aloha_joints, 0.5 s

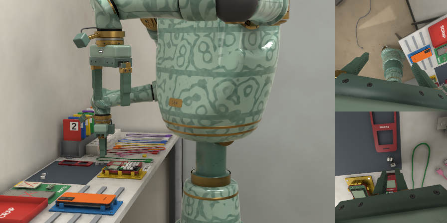R joints -34 14 40 102 62 -98 36, 99 -505 49, 0 0 -100, -65 -76 0, 21. L joints 90 34 -89 102 124 -109 103, 442 135 360, 0 0 -100, 0 -100 0, 110. Torso joints 499. Base. Camera 1001 1070 503, -60 -78 -16, -79 61 0
[1.567, 0.589, -1.560, 1.776, 2.157, -1.908, 1.801, 1.00, -0.591, 0.238, 0.702, 1.788, 1.085, -1.717, 0.634, 0.19, 0.499, 0.000, 0.000, 0.000]

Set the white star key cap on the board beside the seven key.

[1.567, 0.588, -1.560, 1.775, 2.157, -1.908, 1.801, 1.00, -0.546, 0.241, 0.704, 1.701, 1.037, -1.665, 0.654, 0.19, 0.499, 0.000, 0.000, 0.000]
